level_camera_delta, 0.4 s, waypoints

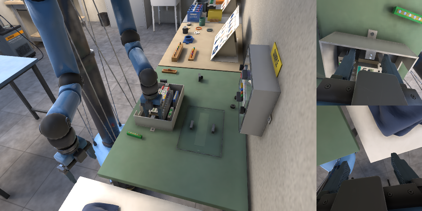R -327 606 366, 0 100 0, -45 0 -89, 94. L -79 665 670, 0 100 1, -96 0 29, 60. Base. Camera 738, -6 67 74, 100 8 0

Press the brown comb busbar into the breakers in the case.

R500500500 L511433554500500500472
